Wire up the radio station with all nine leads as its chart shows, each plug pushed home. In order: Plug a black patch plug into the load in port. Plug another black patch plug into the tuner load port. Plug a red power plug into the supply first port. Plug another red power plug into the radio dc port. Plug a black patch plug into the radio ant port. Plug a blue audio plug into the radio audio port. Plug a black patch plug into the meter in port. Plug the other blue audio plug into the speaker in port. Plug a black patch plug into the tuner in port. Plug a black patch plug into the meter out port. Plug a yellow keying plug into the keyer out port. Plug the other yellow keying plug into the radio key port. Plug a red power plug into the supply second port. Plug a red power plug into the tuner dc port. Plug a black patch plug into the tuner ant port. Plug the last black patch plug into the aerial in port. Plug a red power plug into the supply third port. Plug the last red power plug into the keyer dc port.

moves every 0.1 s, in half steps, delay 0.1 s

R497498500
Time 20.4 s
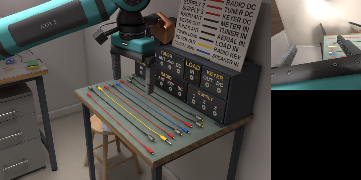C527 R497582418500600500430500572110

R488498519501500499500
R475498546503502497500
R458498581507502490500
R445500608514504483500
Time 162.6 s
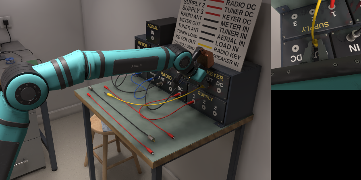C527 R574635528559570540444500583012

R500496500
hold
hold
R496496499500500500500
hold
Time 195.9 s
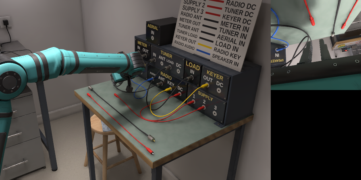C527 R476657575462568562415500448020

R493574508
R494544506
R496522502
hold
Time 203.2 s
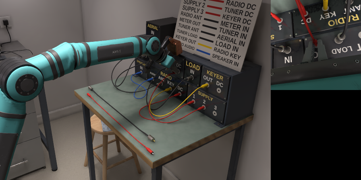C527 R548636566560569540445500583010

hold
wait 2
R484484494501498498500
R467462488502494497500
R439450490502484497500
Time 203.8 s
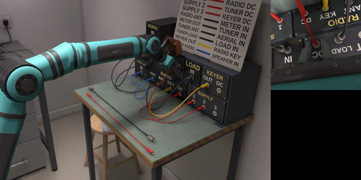C527 R548635566560569540444500583026

R412454501501472498500
R394472515500460500500
R387492527500454500500
R385504530500450500500
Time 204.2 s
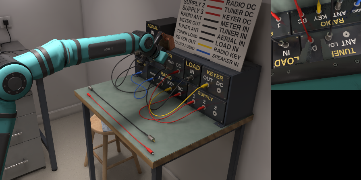C527 R537629566556568547435500576026

R386510531500448500500
R385516531501448501500
R384518530501448502500
R385520530501448502500
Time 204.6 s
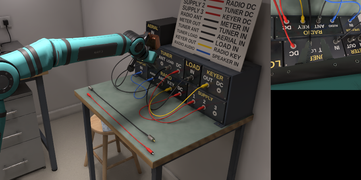C527 R520630571542568560417501556026

R384520531501448502500
R383520530500448500500
R382522530500448500500
R383522529500448500500
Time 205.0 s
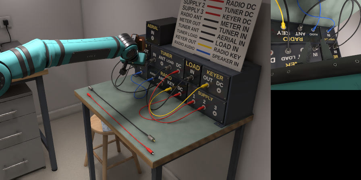C527 R502634575524568569405501532026

R383522527501448502500
R383524527500448502500
R382526525500448502500
R383530525500446502500
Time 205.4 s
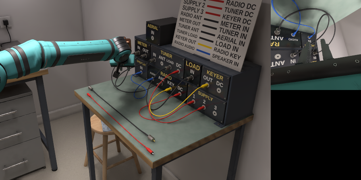C527 R485637580505568573400501506026

R384532525500446502500
R384536525500446502500
R385540523500448502500
R385546521500448502500
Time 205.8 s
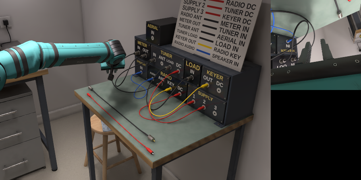C527 R467643584484568571402501478026

R387554521499450502500
R402560517500456500500
R424566514500466500500
R451556508499476502500
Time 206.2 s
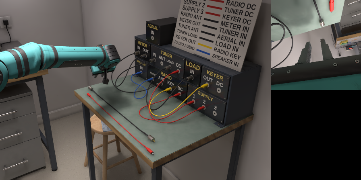C527 R450650588466568565411500453026

R473536503
hold
R495502497500498500500
hold
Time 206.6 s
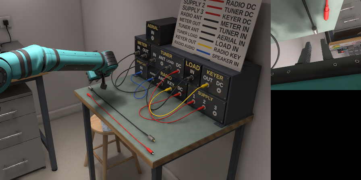C527 R444658589460568561417500445026

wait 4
R501498498
hold
hold
hold
R497498501
R487512516
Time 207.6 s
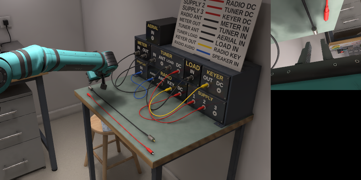C527 R444658589460568561417500445026

R477528530
R474552535
R477566530
R484564521
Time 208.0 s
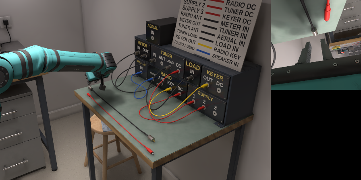C527 R441662592460568561417500445026

R489550512
hold
R497514501
hold
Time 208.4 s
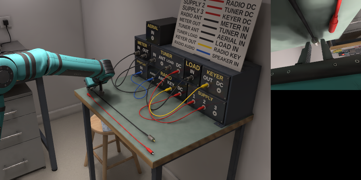C527 R439671595460568561417500444026

hold
hold
hold
R499496497500500500473
hold
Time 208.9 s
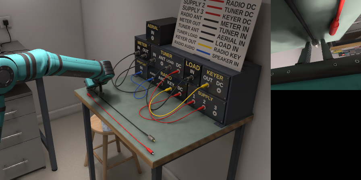C527 R439672595460568561417500444026

hold
hold
R503478499
R506446499500504500500
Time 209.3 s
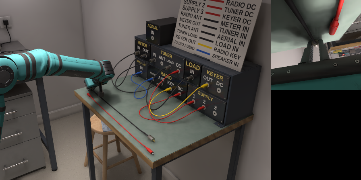C527 R439671595460569561417500444016

R521412497500512500500
R542390494500524500500
R566384493500536500500
R582394491502546501500
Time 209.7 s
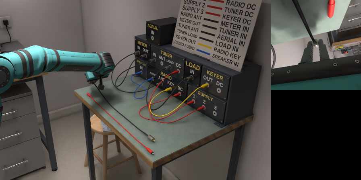C527 R443659595464569563413500450016

R591406492503552499500
R594420492503554499500
R595432491501554498500
R597444489501554498500
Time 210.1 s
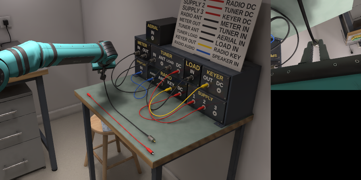C527 R457645594481568571403499475016

R597456489500554498500
R597464488500554498500
R597470487500554500500
R596470486500554500500
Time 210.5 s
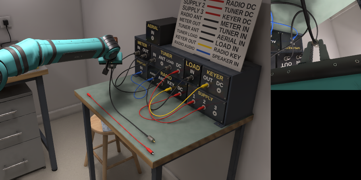C527 R472639593502569573400500503016

R597472485502554498500
R597472484502554498500
R597474483502554498500
R596474485499556498500
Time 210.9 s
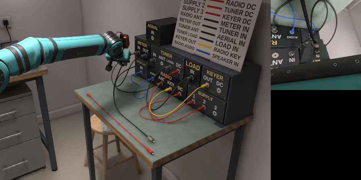C527 R487635591523568569405500531016

R596476484499556498500
R596476483499556498500
R595482482500554500500
R595488481502554499500
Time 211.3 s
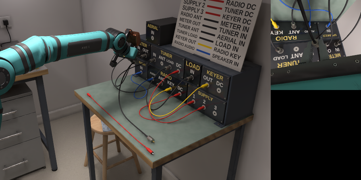C527 R502631589542569560418500557016

R596498485502552499500
R600512493500550497500
R596524503499542499500
R584532513498528499500
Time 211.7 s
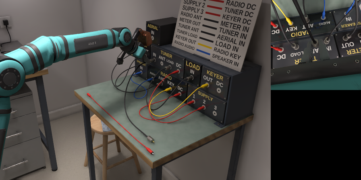C527 R517631587556568547437499577016

R562528515498516499500
R536516511
hold
hold
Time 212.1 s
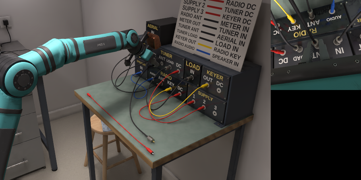C527 R526636589561568541444500583016

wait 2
R503498502
R508500506500502500500
R512500508
R513498509
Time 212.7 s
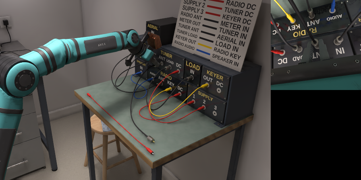C527 R527636590561568540445500583016

R513498509
R514498507
R516500508
R519502510
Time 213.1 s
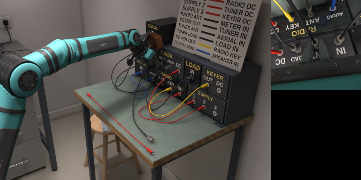C527 R529636591561569540445500584016

R521502512
R523502513
hold
hold
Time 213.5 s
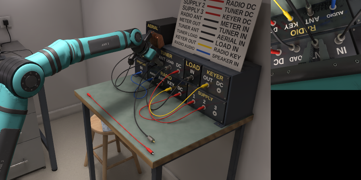C527 R531636592561569539445500584016

R507500504
R502498501
hold
R503498499504500498500
R503498499
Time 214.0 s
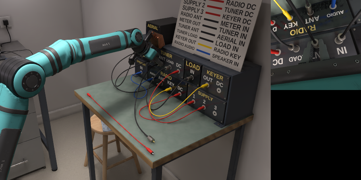C527 R531636592560569540445500583016

hold
hold
hold
R499496497500500500500
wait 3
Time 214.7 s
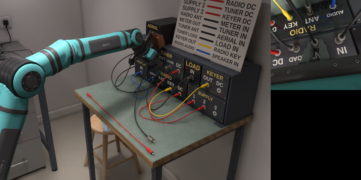C527 R531636592560569540445500583016

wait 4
R499496497500500500510
hold
hold
R491482492501502498500
R479458481
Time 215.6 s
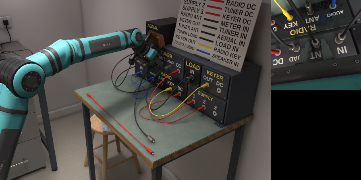C527 R531636592560569540445500583026

R467438459502510497500
R463428433501522498500
R468444413501534498500
R474466400500544500500
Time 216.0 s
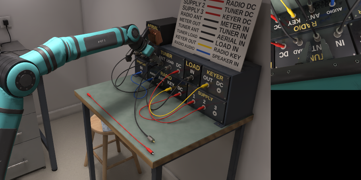C527 R527629588563568538448500585026

R479492393500548500500
R480506391500552500500
R481516389500552500500
R481522389498552499500
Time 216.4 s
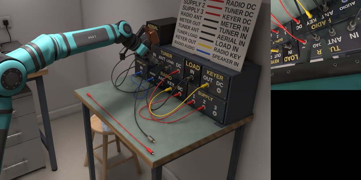C527 R524625572570568523470499595026

R480524388498552500500
R478526389498552500500
R477526389500552500500
R476526389500554500500
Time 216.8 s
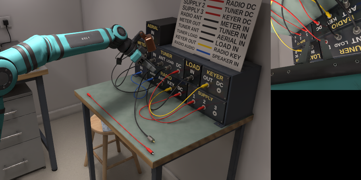C527 R521629555573568503497499600026

R476528389500554502500
R476528388498552502500
R476528388498552502500
R474526389498552500500
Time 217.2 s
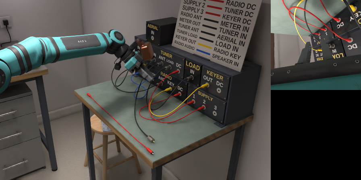C527 R517634539571568483524499597026

R475528390498552501500
R473528390498552501500
R473526389498554501500
R472526390498554501500
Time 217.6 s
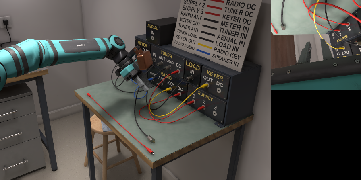C527 R514638522564568464549499587026

R471526392498552501500
R472528395498550501500
R474526405500546500500
R477520418500540500500
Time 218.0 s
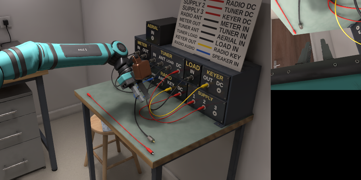C527 R510642505552568448571499570026

R483514440499530502500
hold
hold
hold
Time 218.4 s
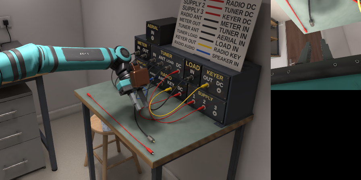C527 R507645495541568440583500556026

hold
R511516473
R524536449
R535564429503502499500
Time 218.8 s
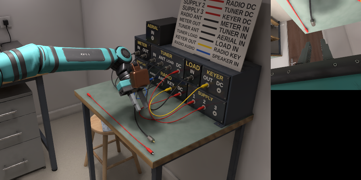C527 R507646494540568439583500555026

R536584431
R528600447
R519608464
R510596478
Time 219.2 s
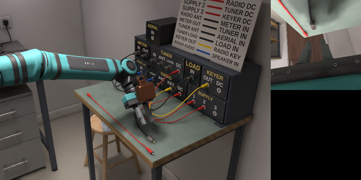C527 R512657484540569439584500555026

R504574486
R503544492
R501520496500500500500
R499506497
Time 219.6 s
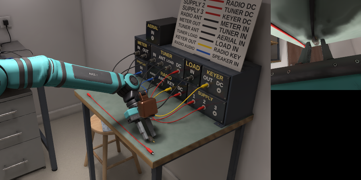C527 R514671481540569439584500555026

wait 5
R497498501
hold
hold
R498498499500500500473
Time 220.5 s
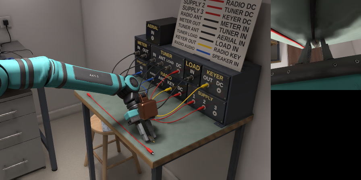C527 R514672481540569439584500554026

hold
hold
hold
R497480501
R497450501
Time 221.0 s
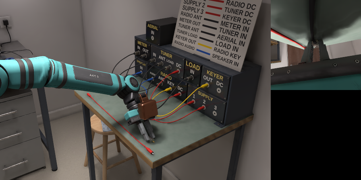C527 R514672481540569439584500554016

R497416515500494500500
R498394537500486500500
R498392568500474500500
R498406598498462499500
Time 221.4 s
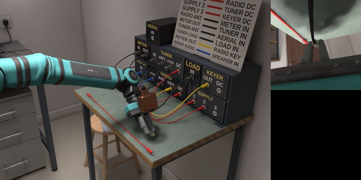C527 R514662482541569440583500556016

R498422618498454499500
R498432630501450498500
R497438633501450499500
R496440636501450499500
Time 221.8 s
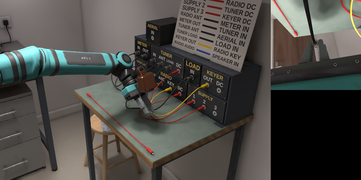C527 R514649499553568449569501573016

R496440636502448499500
R497440636500448500500
R496442637500448500500
R495442636502448499500
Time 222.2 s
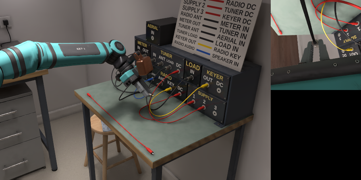C527 R513640520564568465547500588016

R494442639502448499500
R495440636502448499500
R492440638502448499500
R493442637502448500500
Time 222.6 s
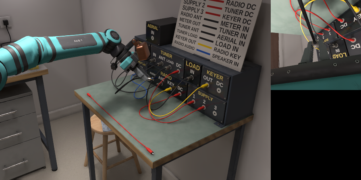C527 R513631541571568484521501598016

R492442637502448500500
R491440637502448500500
R492440636502448500500
R490442638502448500500
